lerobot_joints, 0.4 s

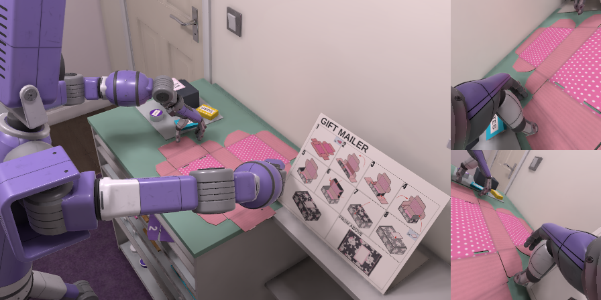R joints 113 25 -130 54 14 19 87, 691 -112 835, 20 21 -96, 67 68 29, 62, tips 15 8 125, 21 85 126, 4 86 125, -12 86 122. L joints 85 43 -66 79 56 -61 24, 610 231 830, -15 3 -99, -97 18 16, 62, tips 15 -8 125, 21 -85 126, 4 -86 125, -12 -86 122. Torso joints 423. Base. Camera -14 -875 1817, 45 63 -64, 82 -57 1
{"right_j1.pos": 112.6, "right_j2.pos": 24.9, "right_j3.pos": -129.7, "right_j4.pos": 54.0, "right_j5.pos": 14.0, "right_j6.pos": 18.5, "right_j7.pos": 87.0, "right_grip.pos": 65, "right_thumb_x.pos": 15.0, "right_thumb_y.pos": 8.2, "right_thumb_z.pos": 124.6, "right_index_x.pos": 21.0, "right_index_y.pos": 85.2, "right_index_z.pos": 125.7, "right_middle_x.pos": 4.1, "right_middle_y.pos": 85.8, "right_middle_z.pos": 125.2, "right_ring_x.pos": -12.4, "right_ring_y.pos": 86.3, "right_ring_z.pos": 121.7, "left_j1.pos": 84.9, "left_j2.pos": 42.9, "left_j3.pos": -65.7, "left_j4.pos": 78.8, "left_j5.pos": 56.2, "left_j6.pos": -61.1, "left_j7.pos": 23.9, "left_grip.pos": 65, "left_thumb_x.pos": 15.1, "left_thumb_y.pos": -8.5, "left_thumb_z.pos": 124.6, "left_index_x.pos": 21.0, "left_index_y.pos": -85.2, "left_index_z.pos": 125.7, "left_middle_x.pos": 4.1, "left_middle_y.pos": -85.7, "left_middle_z.pos": 125.2, "left_ring_x.pos": -12.4, "left_ring_y.pos": -86.4, "left_ring_z.pos": 121.6, "t1.pos": 422.7, "forward.pos": 0.0, "left.pos": 0.0, "turn_left.pos": 0.0}

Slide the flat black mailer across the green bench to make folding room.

{"right_j1.pos": 109.4, "right_j2.pos": 23.7, "right_j3.pos": -128.2, "right_j4.pos": 50.0, "right_j5.pos": 14.1, "right_j6.pos": 19.8, "right_j7.pos": 85.6, "right_grip.pos": 65, "right_thumb_x.pos": 15.2, "right_thumb_y.pos": 8.5, "right_thumb_z.pos": 124.6, "right_index_x.pos": 20.9, "right_index_y.pos": 86.0, "right_index_z.pos": 125.7, "right_middle_x.pos": 4.1, "right_middle_y.pos": 86.2, "right_middle_z.pos": 125.3, "right_ring_x.pos": -12.5, "right_ring_y.pos": 86.1, "right_ring_z.pos": 121.7, "left_j1.pos": 84.1, "left_j2.pos": 42.0, "left_j3.pos": -66.8, "left_j4.pos": 76.3, "left_j5.pos": 56.0, "left_j6.pos": -58.6, "left_j7.pos": 23.3, "left_grip.pos": 65, "left_thumb_x.pos": 15.3, "left_thumb_y.pos": -8.5, "left_thumb_z.pos": 124.6, "left_index_x.pos": 20.9, "left_index_y.pos": -86.0, "left_index_z.pos": 125.7, "left_middle_x.pos": 4.1, "left_middle_y.pos": -86.1, "left_middle_z.pos": 125.3, "left_ring_x.pos": -12.4, "left_ring_y.pos": -86.3, "left_ring_z.pos": 121.6, "t1.pos": 423.0, "forward.pos": 0.0, "left.pos": 0.0, "turn_left.pos": 0.0}
